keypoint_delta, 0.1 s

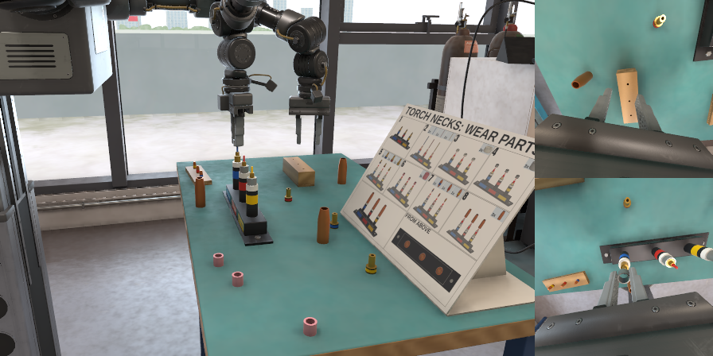R -72 250 1070, 1 100 0, 34 0 -94, 20. L 118 282 1214, 1 100 0, -99 1 10, 42. Base. Camera 414, 0 31 95, 100 -1 0

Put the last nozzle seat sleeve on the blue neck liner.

R500516499502499496499500504 L500500500 B500500500
